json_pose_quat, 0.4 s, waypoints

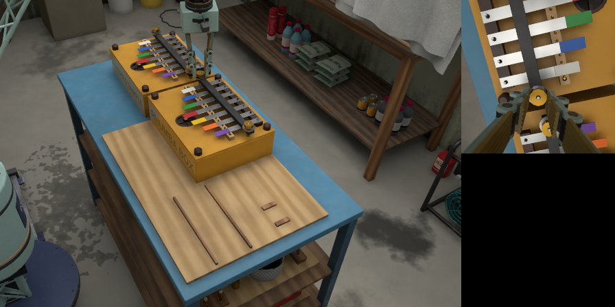R 855 29 183, 1 0 -100, -93 36 0, 30. Base. Camera 206 -1215 1072, 39 62 -68, 86 -51 3
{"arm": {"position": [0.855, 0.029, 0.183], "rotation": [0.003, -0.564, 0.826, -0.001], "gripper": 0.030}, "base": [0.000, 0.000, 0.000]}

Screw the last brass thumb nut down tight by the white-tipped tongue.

{"arm": {"position": [0.855, 0.027, 0.183], "rotation": [0.002, -0.282, 0.959, -0.002], "gripper": 0.020}}
